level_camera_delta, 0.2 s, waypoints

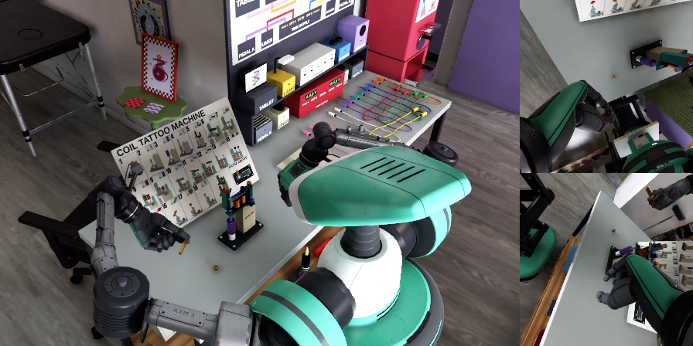R 103 931 978, 7 97 22, -83 18 -53, 13, tips 15 27 125, 15 66 126, 6 43 74, -10 40 66, -21 39 59. L -189 872 779, 93 26 -25, 20 -95 -23, 0, tips 15 -35 124, 16 -56 126, 6 -45 63, -10 -43 56, -22 -42 51. Base. Camera 1950, 0 65 76, 100 0 0

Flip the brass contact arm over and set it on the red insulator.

R482508474508484500500t500500500i500500500m500500500r500500500l500500499 L500500501500500500499t503480493i503520491m500500500r500500500l500500500 B500500500
